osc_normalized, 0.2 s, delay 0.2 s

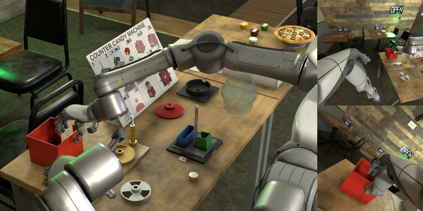R 858 62 118, 34 2 -94, 94 6 34, 41, tips 14 22 134, 25 79 135, 7 79 136, -11 79 131. L 443 449 392, 8 -54 -84, -99 -14 0, 104, tips 9 10 133, 25 -112 135, 6 -113 135, -11 -113 131. Base. Camera -109 1046 1092, 45 -71 -54, -85 -53 0

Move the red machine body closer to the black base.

[0.000, 0.001, -0.056, 0.000, 0.000, 0.000, 0.31, 0.003, 0.007, -0.002, 0.000, -0.015, 0.000, 0.000, -0.009, 0.000, 0.000, -0.008, 0.000, 0.000, 0.000, 0.000, 0.000, 0.000, 0.000, -1.00, 0.000, 0.000, 0.000, 0.000, 0.000, 0.000, 0.000, 0.000, 0.000, 0.000, 0.000, 0.000, 0.000, 0.000, 0.000]
